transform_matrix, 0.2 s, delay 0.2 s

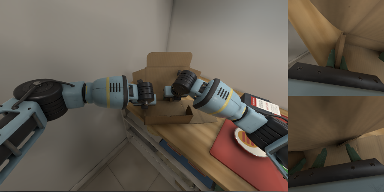R 605 -152 60, 47 2 -88, 3 -100 -1, 61. L 582 0 23, 47 1 -89, 3 -100 0, 9. Base. Head 0 45. Camera 182 0 493, 71 0 -71, 0 -100 0
right matrix: 0.881 0.031 0.473 0.605 0.024 -1.000 0.020 -0.152 0.473 -0.006 -0.881 0.060; gripper: 0.061
left matrix: 0.885 0.032 0.465 0.582 0.030 -0.999 0.012 0.000 0.465 0.004 -0.885 0.023; gripper: 0.009
base: 0.000 0.000 0.000
head: 0.001 0.785

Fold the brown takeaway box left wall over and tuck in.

right matrix: 0.881 0.031 0.473 0.589 0.024 -1.000 0.020 -0.166 0.473 -0.006 -0.881 0.063
left matrix: 0.877 0.024 0.480 0.581 0.024 -1.000 0.007 -0.001 0.480 0.006 -0.877 0.017; gripper: 0.004
